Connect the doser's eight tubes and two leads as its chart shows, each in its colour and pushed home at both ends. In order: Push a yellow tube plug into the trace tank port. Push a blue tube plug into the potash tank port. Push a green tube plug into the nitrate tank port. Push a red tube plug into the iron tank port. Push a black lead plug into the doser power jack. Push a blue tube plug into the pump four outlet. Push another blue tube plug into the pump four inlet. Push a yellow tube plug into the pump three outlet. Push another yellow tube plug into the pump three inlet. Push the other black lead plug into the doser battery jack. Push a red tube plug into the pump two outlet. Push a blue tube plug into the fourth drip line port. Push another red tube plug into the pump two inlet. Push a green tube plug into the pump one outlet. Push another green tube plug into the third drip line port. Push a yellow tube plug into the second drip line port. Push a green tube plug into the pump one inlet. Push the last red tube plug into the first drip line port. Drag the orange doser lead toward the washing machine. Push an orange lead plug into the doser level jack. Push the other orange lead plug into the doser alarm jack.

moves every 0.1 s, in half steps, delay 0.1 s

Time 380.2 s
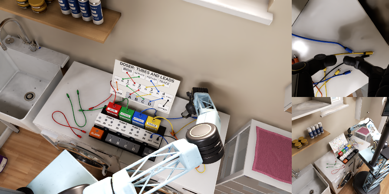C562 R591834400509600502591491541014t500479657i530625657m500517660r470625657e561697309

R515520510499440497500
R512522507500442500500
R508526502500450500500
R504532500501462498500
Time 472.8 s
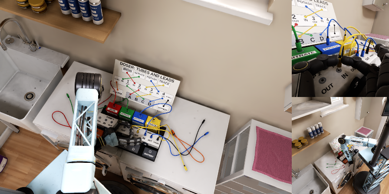C562 R490826371589502546546500411004t500484658i530595676m500511660r470598676e444718380

R503506502e471506498
R502508501e469502499
R499508502e467502498
R503506502e470502497
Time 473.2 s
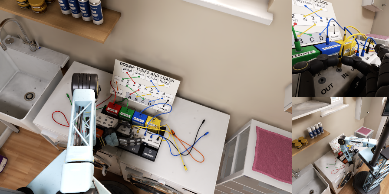C562 R490827372589501546546500411004t500484658i530595676m500511660r470598676e438719379

R503508502e474504497
R502510501e474504497
R500510500e472506496
R497510498e468504496
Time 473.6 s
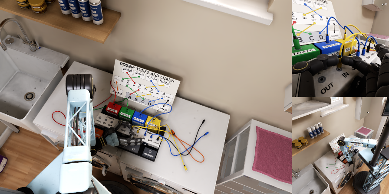C562 R491829372589501546546500411004t500484658i530595676m500511660r470598676e432720379

R498510499e464508494
R497510501e469508494
R497512501e469506494
R497514501m500477483e478512495
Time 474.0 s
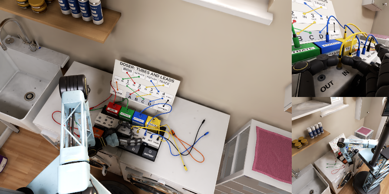C562 R491830372589501546546500411004t500484658i530595676m500511660r470598676e427721378

R498514499
hold
hold
hold
